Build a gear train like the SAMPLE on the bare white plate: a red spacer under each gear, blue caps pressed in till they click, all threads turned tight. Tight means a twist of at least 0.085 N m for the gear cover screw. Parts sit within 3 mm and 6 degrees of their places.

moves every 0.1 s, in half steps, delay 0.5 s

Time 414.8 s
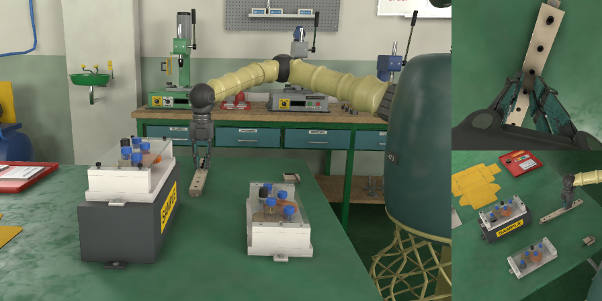C515 R480593579501600501600499498022e558517668

hold
R500478498
R502454492e504490501
R510438476500490500500
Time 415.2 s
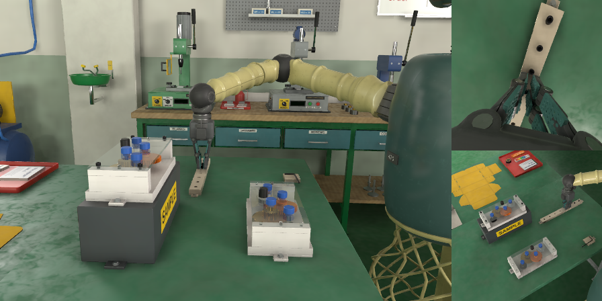C515 R481593579501600501600499498009e558517668

R518436457500478500500
R526452432500462500500
R534472411500448500500
R538484404500444500500
R539488402500446500500e460488452
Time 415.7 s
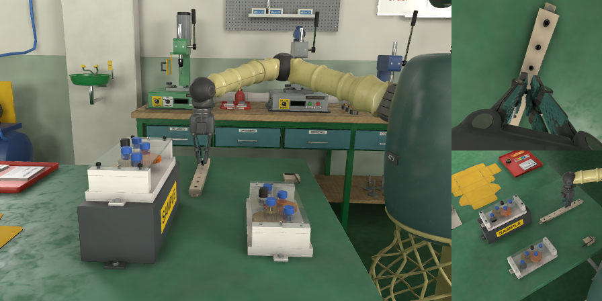C515 R481587578500600500600500499009e559515668

R540490403498446498500e458494450
R538492402498446498500e459492448
R538490404498446500500e459490444
R540490404498446500500e460490440
